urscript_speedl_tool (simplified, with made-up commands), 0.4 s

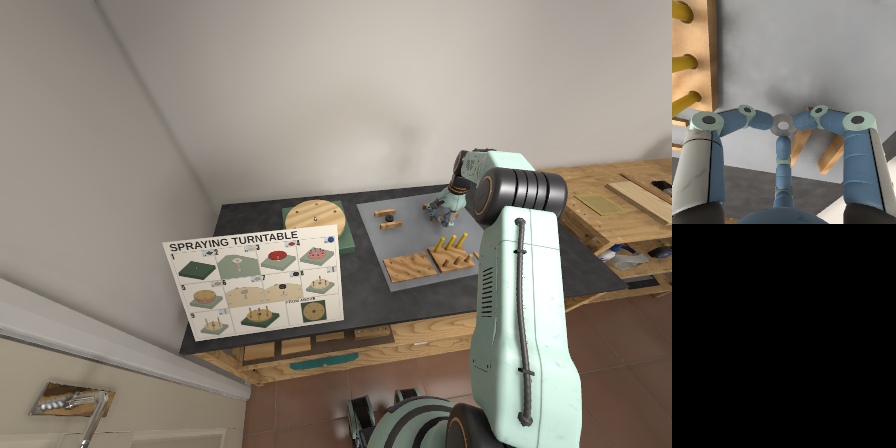R 409 637 593, 1 100 1, 4 -1 100, 25, tips 0 -21 132, 18 10 132, -17 10 133. Base. Camera 692, 0 74 67, 100 0 0

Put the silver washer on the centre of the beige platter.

speedl(in_tool([0.122, -0.010, -0.167, 0.00, 0.00, 0.00]), a=5)
rq_move(237)
set_thumb([0.000, 0.000, 0.000])
set_index([0.000, 0.000, 0.000])
set_middle([0.000, 0.000, 0.000])
set_base([0.000, 0.000, 0.000])
